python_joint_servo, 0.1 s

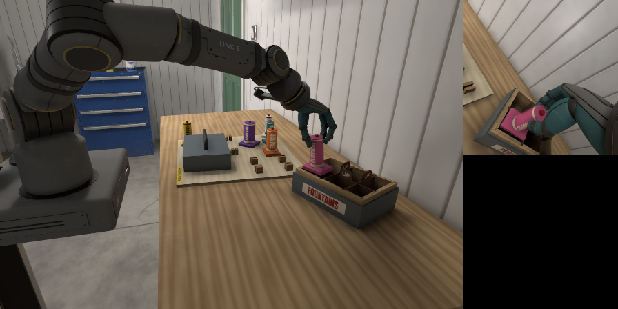R joints 57 56 72 90 -79 33 28, 631 -54 147, 16 -5 -99, 98 16 15, 25, tips 12 21 105, 18 59 105, 3 58 105. Torso joints 521. Base. Camera 309 -610 370, 20 90 -39, 98 -22 -1
arm.servo_j([0.993, 0.978, 1.252, 1.574, -1.372, 0.573, 0.480])
arm.gripper.move(0.025)
arm.move_thumb(0.012, 0.021, 0.105)
arm.move_index(0.018, 0.059, 0.105)
arm.move_middle(0.003, 0.058, 0.105)
torso.move(0.521)
base.move(0.000, 0.000, 0.000)

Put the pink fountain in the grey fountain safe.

arm.servo_j([0.994, 0.977, 1.239, 1.591, -1.383, 0.561, 0.497])
arm.gripper.move(0.010)
arm.move_thumb(0.013, 0.027, 0.104)
arm.move_index(0.017, 0.054, 0.104)
arm.move_middle(0.003, 0.057, 0.105)
